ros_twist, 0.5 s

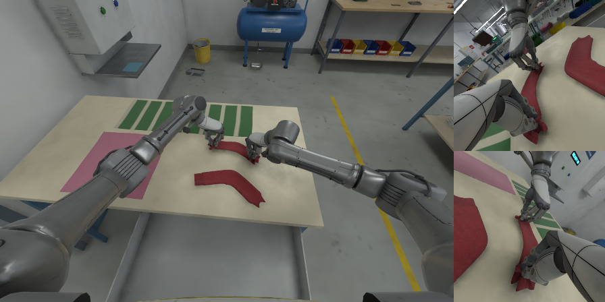R 651 -115 850, 0 0 -100, 76 65 0, 0, tips 17 43 135, 26 55 136, 6 53 135, -11 52 132. L 722 53 849, 0 0 -100, -8 100 0, 0, tips 17 -39 135, 26 -52 135, 6 -52 136, -11 -52 132. Base. Head 0 50. Camera 135 -1 1506, 63 0 -77, 0 -100 0

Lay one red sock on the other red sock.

right_twist: {linear: {x: 0.000, y: 0.001, z: 0.045}, angular: {x: 0.00, y: 0.00, z: 0.00}}
right_gripper: {position: 0.000}
right_thumb: {thumb_x: 0.000, thumb_y: 0.000, thumb_z: 0.000}
right_index: {index_x: 0.000, index_y: 0.000, index_z: 0.000}
right_middle: {middle_x: 0.000, middle_y: 0.000, middle_z: 0.000}
right_ring: {ring_x: 0.000, ring_y: 0.000, ring_z: 0.000}
left_twist: {linear: {x: 0.000, y: -0.002, z: 0.046}, angular: {x: 0.00, y: 0.00, z: 0.00}}
left_gripper: {position: 0.000}
left_thumb: {thumb_x: 0.000, thumb_y: 0.000, thumb_z: 0.000}
left_index: {index_x: 0.000, index_y: 0.000, index_z: 0.000}
left_middle: {middle_x: 0.000, middle_y: 0.000, middle_z: 0.000}
left_ring: {ring_x: 0.000, ring_y: 0.000, ring_z: 0.000}
cmd_vel: {linear: {x: 0.000, y: 0.000}, angular: {z: 0.000}}
head: {pan: 0.00, tilt: 0.00}
